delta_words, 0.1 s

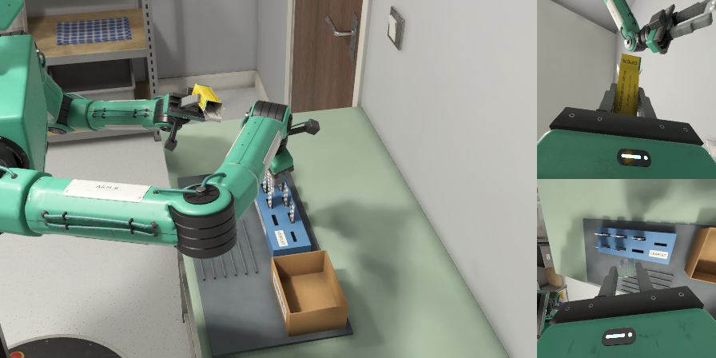R 28 1010 1321, 6 92 38, 46 31 -83, 34. L -129 906 1454, 50 -59 -63, 86 41 30, 36. Base. Camera 1214, 1 61 79, 100 -2 0

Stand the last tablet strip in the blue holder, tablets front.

R right 14 down 42 away 15 tipnear 13 cw 9 tipleft 4 close 2 L right 0 close 5 B500500500
